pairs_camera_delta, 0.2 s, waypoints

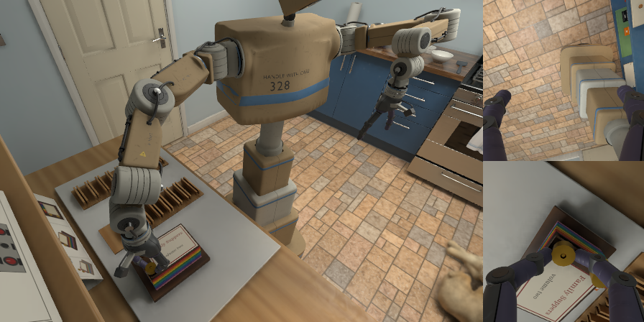R -238 276 674, -3 74 67, -96 -21 18, 22, tips 0 -20 146, 0 19 147. L 480 -107 926, -6 73 68, -88 29 -38, 126, tips 0 72 146, 0 -71 147. Base. Camera 786, 4 -74 -67

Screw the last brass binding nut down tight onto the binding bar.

R: position x=+0 y=+0 z=+0 rotation rx=-0.8 ry=+18.6 rz=+16.7 grip=-16 thumb thumb_x=+0 thumb_y=+20 thumb_z=-9 index index_x=+0 index_y=-25 index_z=-12 | L: position x=+0 y=+0 z=+0 thumb thumb_x=+0 thumb_y=+0 thumb_z=+0 index index_x=+0 index_y=+0 index_z=+0 | base forward=+0 left=+0 turn_left=+0.0
